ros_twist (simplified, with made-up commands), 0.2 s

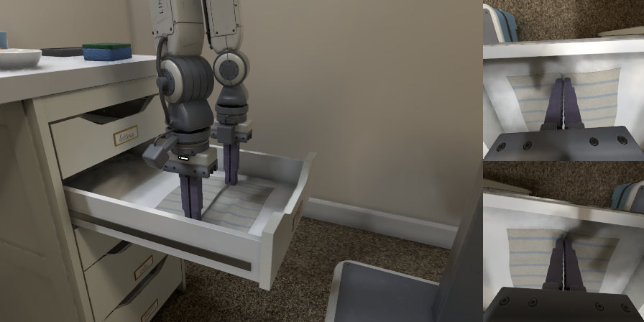R 597 -101 486, 0 0 -100, -100 -4 0, 2. L 589 80 487, 0 0 -100, 100 5 0, 2. Camera 339 478 797, 35 -86 -39, -92 -38 2

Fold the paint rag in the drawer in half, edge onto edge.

right_twist: {linear: {x: -0.011, y: -0.001, z: 0.060}, angular: {x: 0.00, y: 0.00, z: 0.00}}
right_gripper: {position: 0.003}
left_twist: {linear: {x: -0.013, y: 0.003, z: 0.060}, angular: {x: 0.00, y: 0.00, z: 0.00}}
left_gripper: {position: 0.003}
